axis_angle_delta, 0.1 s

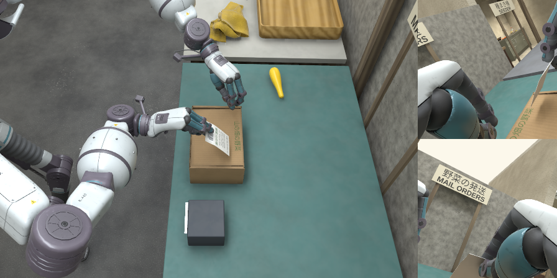R 729 -73 211, 80 3 -60, 59 -21 78, 0, tips 21 52 153, 25 69 155, 9 55 81. L 811 67 182, 28 -39 -88, -64 61 -47, 0, tips 21 -49 153, 30 -64 154, 6 -63 154. Base. Camera 750 -792 1168, -1 58 -81, 100 2 0

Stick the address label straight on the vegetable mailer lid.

right position: 1.1 5.2 -0.6; rotation: 0.02 -1.00 0.00 1.0; thumb: 0.1 0.5 -0.1; index: 0.0 -0.5 -0.1; middle: 0.0 0.0 -0.1
left position: 0.0 0.0 0.1; rotation: -0.75 -0.64 -0.17 0.1; thumb: 0.1 -0.2 -0.1; index: -0.1 0.2 0.0; middle: 0.0 0.0 0.0
base: 0.0 0.0 0.0
